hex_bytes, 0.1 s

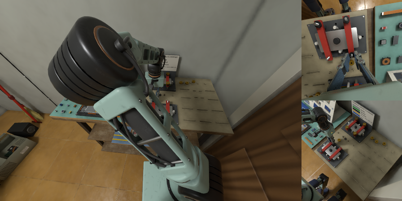R 20 499 450, 0 100 0, -100 0 -2, 18. Base. Head 0 49. Camera 559, 0 75 66, 100 0 0

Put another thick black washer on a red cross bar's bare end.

800800800800800800C16800800800800800
